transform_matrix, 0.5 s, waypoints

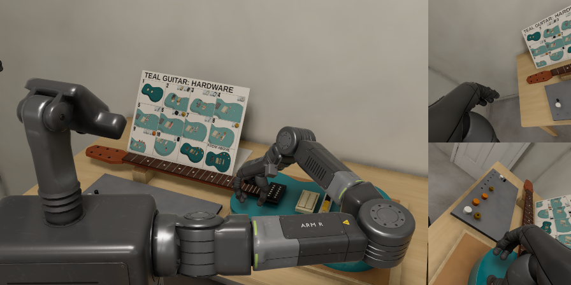R 375 -341 106, 0 -1 -100, 48 88 -1, 32, tips 15 23 124, 24 70 125, 6 70 125, -10 41 66, -21 39 60. L 388 268 461, 1 -1 -100, -100 0 -1, 96, tips 15 12 123, 21 -106 124, 4 -106 125, -13 -107 122, -28 -104 102. Base. Camera -529 -263 817, 86 2 -51, 1 -100 -2
right matrix: -0.878 0.480 -0.002 0.375 0.480 0.877 -0.008 -0.341 -0.003 -0.008 -1.000 0.106; gripper: 0.032; thumb: 0.015 0.023 0.124; index: 0.024 0.070 0.125; middle: 0.006 0.070 0.125; ring: -0.010 0.041 0.066; little: -0.021 0.039 0.060
left matrix: -0.001 -1.000 0.007 0.388 -1.000 0.001 -0.007 0.268 0.007 -0.007 -1.000 0.461; gripper: 0.096; thumb: 0.015 0.012 0.123; index: 0.021 -0.106 0.124; middle: 0.004 -0.106 0.125; ring: -0.013 -0.107 0.122; little: -0.028 -0.104 0.102
base: 0.000 0.000 0.000

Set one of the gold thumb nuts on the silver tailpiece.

right matrix: -0.853 0.521 0.004 0.377 0.521 0.853 0.001 -0.197 -0.003 0.003 -1.000 0.091; thumb: 0.015 0.024 0.124; little: -0.021 0.039 0.059
left matrix: -0.001 -1.000 0.006 0.389 -1.000 0.001 -0.008 0.269 0.008 -0.006 -1.000 0.460
